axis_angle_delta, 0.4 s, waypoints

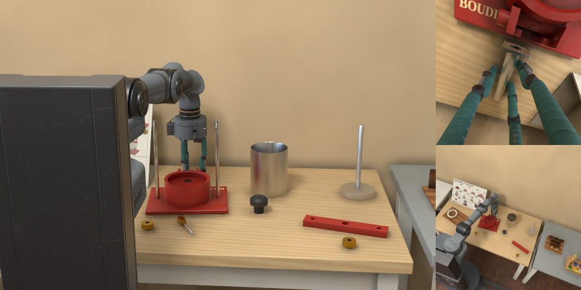R 724 -108 16, -1 0 -100, -91 42 1, 48. Base. Camera -1083 -377 723, 95 10 -31, 10 -100 -1

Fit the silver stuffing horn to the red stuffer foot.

position: 0.0 0.0 0.0; rotation: -0.32 0.92 -0.24 0.1; gripper: 2.6
base: 0.0 0.0 0.0
